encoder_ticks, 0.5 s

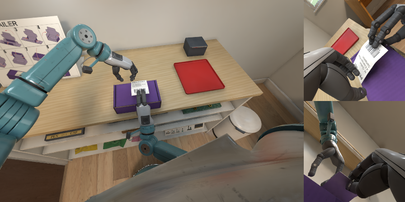R joints 2 3 -41 89 43 72 -58, 453 -97 115, 97 -25 0, -2 -5 100, 0, tips 15 40 123, 21 50 125, 4 52 125. L joints 81 2 -65 57 89 -74 -56, 549 -66 125, 5 -1 -100, 20 98 0, 29, tips 15 -25 124, 21 -69 125, 4 -69 126. Torso joints 248. Base. Camera 156 -27 528, 49 -21 -85, -39 -92 0
2072,2086,1577,3057,2534,2866,1383,0,15,40,123,21,50,125,4,52,125,2964,2075,1304,2700,3058,1209,1412,29,15,-25,124,21,-69,125,4,-69,126,248,0,0,2048

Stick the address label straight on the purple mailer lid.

2085,2080,1576,3009,2533,2893,1414,0,16,46,121,20,44,123,4,49,124,2986,2002,1197,2631,3114,1301,1415,29,15,-25,124,21,-68,126,4,-69,125,248,0,0,2048
